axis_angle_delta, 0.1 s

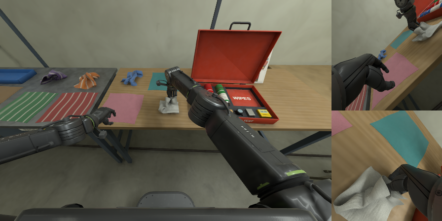R 654 -23 22, -42 0 -91, 91 -2 -42, 0, tips 12 35 106, 18 44 106, 3 42 107, -10 37 101, -23 40 92. L 456 261 92, 34 -5 -94, -93 15 -34, 15, tips 13 -20 105, 13 -59 105, 5 -37 62, -8 -34 56, -18 -33 50. Base. Head 0 49. Camera 132 2 527, 66 0 -75, 0 -100 0

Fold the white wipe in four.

right position: 0.0 0.0 0.0; thumb: 0.1 0.5 -0.3; index: 0.1 -0.2 -0.2; middle: 0.0 0.1 -0.2; ring: -0.1 0.8 0.1; little: -0.1 0.5 0.0
left position: 0.0 0.0 0.0; gripper: 1.5; thumb: 0.0 0.0 0.0; index: 0.0 0.0 0.0; middle: 0.0 -0.1 0.0; ring: 0.0 0.0 0.1; little: 0.0 0.0 -0.1
head: 0.1 -0.1
